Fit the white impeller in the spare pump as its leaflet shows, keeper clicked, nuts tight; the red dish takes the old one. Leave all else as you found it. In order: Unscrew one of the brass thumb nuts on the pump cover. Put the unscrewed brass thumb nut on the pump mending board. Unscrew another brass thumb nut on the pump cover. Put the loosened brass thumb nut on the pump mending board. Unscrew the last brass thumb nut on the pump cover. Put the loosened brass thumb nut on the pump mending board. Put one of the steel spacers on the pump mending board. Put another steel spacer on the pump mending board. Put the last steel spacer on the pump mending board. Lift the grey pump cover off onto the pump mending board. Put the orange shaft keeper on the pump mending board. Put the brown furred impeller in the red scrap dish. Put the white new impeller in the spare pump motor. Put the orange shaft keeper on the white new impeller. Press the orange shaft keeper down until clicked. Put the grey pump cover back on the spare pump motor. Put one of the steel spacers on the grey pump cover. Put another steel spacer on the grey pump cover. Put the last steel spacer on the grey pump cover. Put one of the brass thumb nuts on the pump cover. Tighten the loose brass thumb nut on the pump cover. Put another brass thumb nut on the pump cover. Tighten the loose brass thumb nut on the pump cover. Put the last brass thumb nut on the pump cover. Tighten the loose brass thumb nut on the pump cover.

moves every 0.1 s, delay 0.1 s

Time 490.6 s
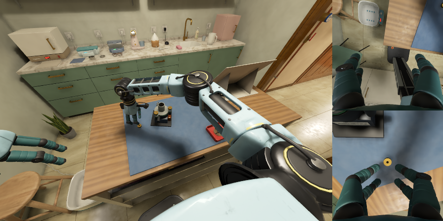C547 R455627351501600499495499400031t519476631i519523631m481523631r481477631e525555327 L417571272500600500588500547112t519566631i519434631m481434631r481566631e380529206 E472547

R499510500
R500505499
R500503499
hold
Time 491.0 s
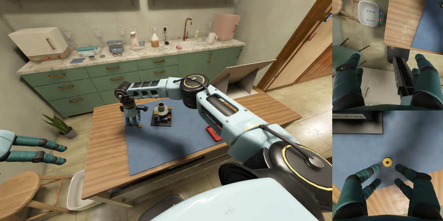C547 R454630351501600500495500400031t519476631i519523631m481523631r481477631e524557326 L417571272500600500588500547112t519566631i519434631m481434631r481566631e380529206 E472547

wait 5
R502500500
hold
hold
R502504500
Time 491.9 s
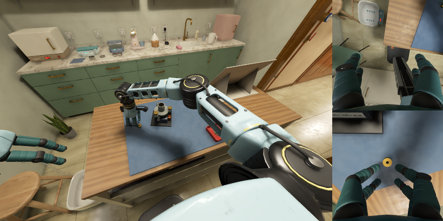C547 R454631351501600500495500400031t519476631i519523631m481523631r481477631e524557326 L417571272500600500588500547112t519566631i519434631m481434631r481566631e380529206 E472547

R503510500
R503517500
R503521500
R502519500
